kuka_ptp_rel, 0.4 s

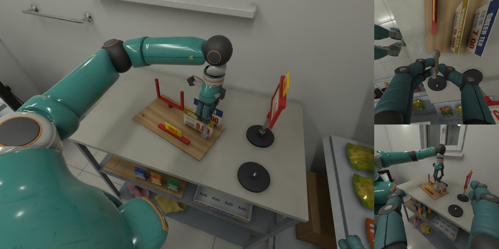R joints 9 53 33 137 124 -59 55, 321 -195 1170, 34 94 -7, 94 -33 8, 126, tips 0 -75 146, 12 74 147, -12 74 147. L joints 89 60 -57 96 -85 102 75, 484 199 1022, -3 0 -100, 95 32 -3, 4, tips 0 11 144, 12 -11 146, -12 -10 146. Torso joints 470. Base. Camera 177 -114 1487, 38 53 -76, 82 -57 1

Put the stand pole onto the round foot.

R: PTP_REL {A1 -0.03, A2 -0.02, A3 -0.05, A4 0.00, A5 -0.03, A6 0.00, A7 -0.02}
L: PTP_REL {A1 7.43, A2 -13.69, A3 -5.69, A4 -12.74, A5 -1.54, A6 -1.96, A7 29.43}
L: GRIP(0.0)
